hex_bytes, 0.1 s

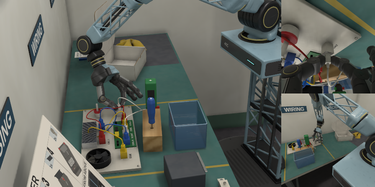R -135 829 1393, 39 81 -44, 81 -6 59, 7, tips 0 -17 174, 30 96 176, 0 13 178, -30 95 176. Base. Camera 893, -2 49 87, 100 5 0

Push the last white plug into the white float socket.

800800800800800800F4B8008008008008008008008077EA800800800800800800
